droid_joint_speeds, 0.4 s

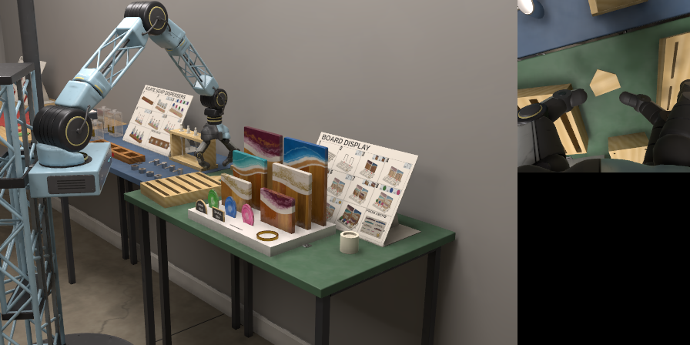R joints -50 47 -3 93 3 40 27, 552 533 57, 1 0 -100, 95 32 1, 53, tips 0 -40 162, 30 125 157, 0 37 164, -30 125 157. Torso joints 528. Base. Camera 459 -2060 812, 10 95 -29, 99 -10 0

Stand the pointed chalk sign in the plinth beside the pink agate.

[-0.13, 0.02, -0.17, 0.00, 0.17, -0.01, 0.55, 0.65, 0.000, 0.000, 0.000, 0.000, 0.000, 0.000, 0.000, 0.000, 0.000, 0.000, 0.000, 0.000, 0.000, 0.000, 0.000, 0.000]
